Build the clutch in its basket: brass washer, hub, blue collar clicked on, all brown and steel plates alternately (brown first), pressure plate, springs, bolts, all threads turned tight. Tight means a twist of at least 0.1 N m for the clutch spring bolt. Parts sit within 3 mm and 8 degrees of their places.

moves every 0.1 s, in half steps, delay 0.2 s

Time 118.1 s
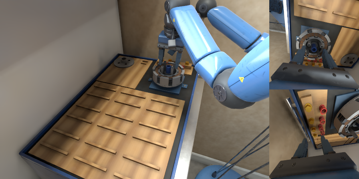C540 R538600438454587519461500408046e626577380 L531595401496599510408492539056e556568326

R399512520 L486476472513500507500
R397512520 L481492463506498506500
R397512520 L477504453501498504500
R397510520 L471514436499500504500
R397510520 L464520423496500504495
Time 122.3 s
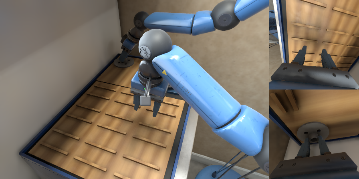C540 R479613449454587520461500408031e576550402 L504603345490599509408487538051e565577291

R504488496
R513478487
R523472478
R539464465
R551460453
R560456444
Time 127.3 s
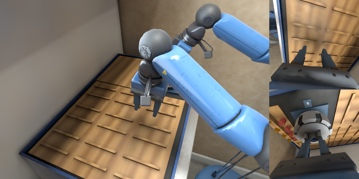C540 R530598402454587520461500408031e628577374 L504603345490599509409487538051e565577291

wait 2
R500492503
R499484504500498500500
R497478511500492497500
R495476524501484493486
R492480544500468489500
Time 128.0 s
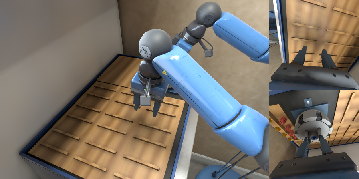C540 R529596402454587519462500408039e627577374 L504603345490599509408487538051e565577291

R489488564500452486500
R486494580499440484500
R485500588499436484500
R486508580499440490500
R491518565499450496500
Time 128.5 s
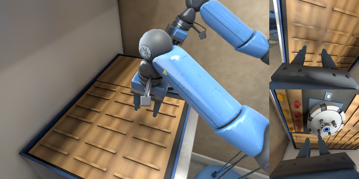C540 R527592416460591504497503400025e614575383 L504603345490599509409487538051e565578291

R495534541499466499500
R498546521499480499500
R500550508
R500548503503498500500
R500536500
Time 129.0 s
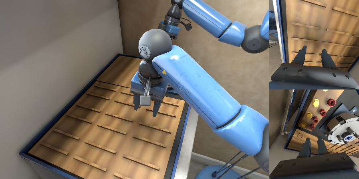C540 R525599432467593486537499407025e605570394 L504603345490599509409487538051e565578291

R500520500500500500500
R500510500
hold
hold
R501500499
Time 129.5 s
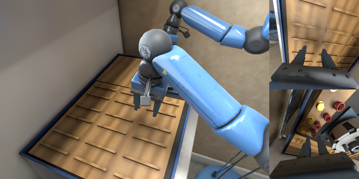C540 R524607432467593486538500407025e607571393 L504603345490599509408487538051e565577291

hold
hold
hold
R501508499
R501518496
R501522496
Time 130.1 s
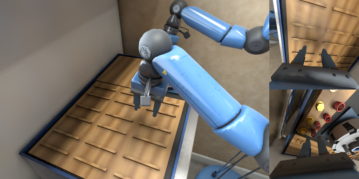C540 R525608432467593486537500407025e607571393 L504603345490599509408487538051e565577291

R501518499
R500510500
hold
R500500500
R500500500500500500487
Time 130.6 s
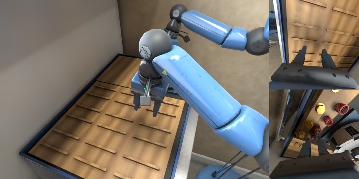C540 R525612431467593486537500407025e608571393 L504603345490599509409487538051e565577291

hold
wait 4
R500498500500500500494
hold
hold
hold
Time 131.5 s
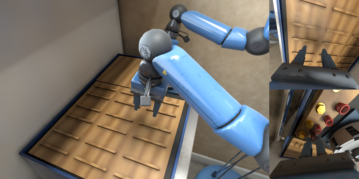C540 R525612431467593486537500407018e608571393 L504603345490599509408487538051e565577291

R500492500
R500482500
R500464500
R501446499
R501434493
R500430483
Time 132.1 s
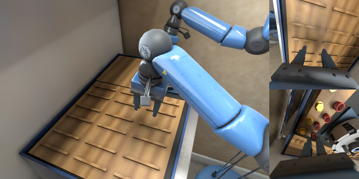C540 R525607431467593487537500407018e607571393 L504603345490599509408487538051e565577291

R500440463
R499454445
R499466428
R501474421
R501484429
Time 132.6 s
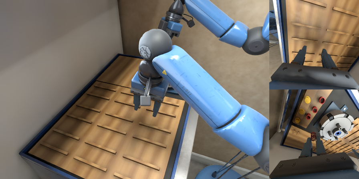C540 R525591422467593487537500407018e605571392 L504603345490599509408487538051e565577291

R499490448
R502498470
R502502487500502500500
hold
R499500499
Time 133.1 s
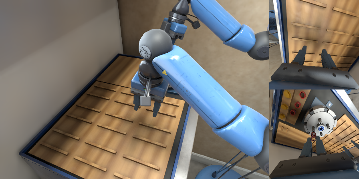C540 R525588408467593487537500407018e607572386 L504603345490599509409487538051e565577291

hold
hold
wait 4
R501500499
hold
hold
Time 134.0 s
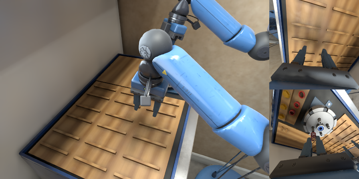C540 R525588407467593487537500407018e607573385 L504603345490599509408487538051e565577291

hold
R501500501
R506504503497498500500
R508506503496498499500
R507508501
R503510500
R500512500
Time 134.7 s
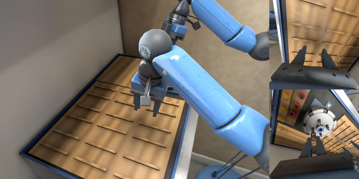C540 R526589407467593485537499407018e608573386 L504603345490599509408487538051e565577291

R500510500
R500510500
R500510500
R500510500
R500510500
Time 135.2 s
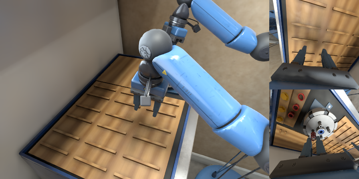C540 R526592408467593485537498407018e609573385 L504603345490599509408487538051e565577291

R500512500
R499512499
R501510499
R501506499
R500502500
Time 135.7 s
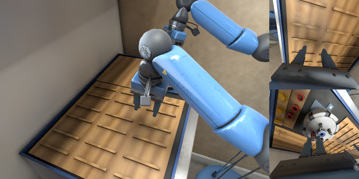C540 R526595407467593485537498407018e610574384 L504603345490599509409487538051e565577291

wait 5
R500502500
hold
hold
R500502500499500499510
R500502500499500499507
hold
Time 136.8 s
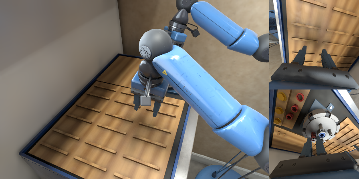C540 R526596407467593485537499407018e611574384 L504603345490599509409487538051e565577291

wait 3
R500498500
hold
hold
R500494500
R501488501500502500500
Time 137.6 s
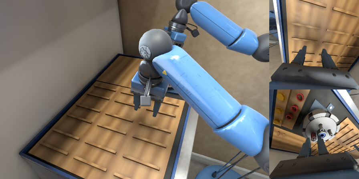C540 R526596407468593485537498407025e611574384 L504603345490599509408487538051e565577291

R508482506501510499500
R517482512501522499500
R528488517501536499500
R539496526501552499500
R549506533501564499500
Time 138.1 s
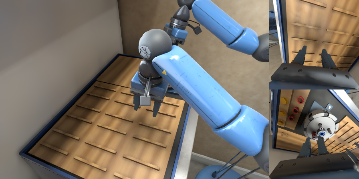C540 R528593409467594488529498404025e611574384 L504603345490599509408487538051e565577291

R555514536501572499500
R558520536501572499500
R553524535503566500500
R545530529503556500500
R534538520501542501500
